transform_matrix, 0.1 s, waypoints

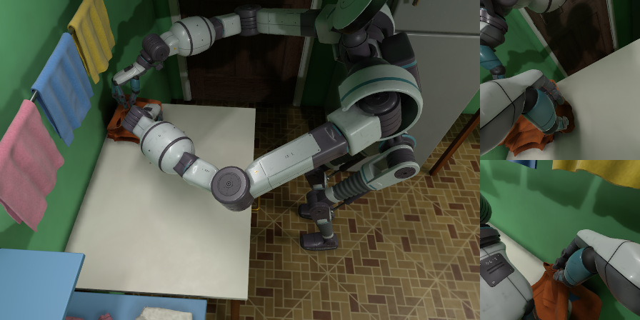R 943 -49 938, 11 36 -93, 92 31 23, 0, tips 21 45 154, 33 61 155, 6 63 153. L 827 -17 839, -1 -14 -99, -10 98 -14, 33, tips 21 -31 153, 30 -84 154, 6 -84 154. Base. Camera 459 951 1963, 1 -59 -81, -100 -4 1
right matrix: -0.366 0.924 0.114 0.943 0.883 0.306 0.356 -0.049 0.294 0.231 -0.927 0.938; gripper: 0.000; thumb: 0.021 0.045 0.154; index: 0.033 0.061 0.155; middle: 0.006 0.063 0.153
left matrix: -0.995 -0.098 -0.008 0.827 -0.096 0.985 -0.144 -0.017 0.022 -0.143 -0.990 0.839; gripper: 0.033; thumb: 0.021 -0.031 0.153; index: 0.030 -0.084 0.154; middle: 0.006 -0.084 0.154
base: 0.000 0.000 0.000

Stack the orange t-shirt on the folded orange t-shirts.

right matrix: -0.366 0.923 0.115 0.942 0.883 0.306 0.357 -0.049 0.294 0.232 -0.927 0.938; thumb: 0.025 0.074 0.142; index: 0.029 0.043 0.147; middle: 0.007 0.056 0.150
left matrix: -0.997 -0.071 -0.004 0.825 -0.071 0.997 -0.039 -0.020 0.007 -0.039 -0.999 0.816; thumb: 0.022 -0.031 0.153; middle: 0.006 -0.085 0.154
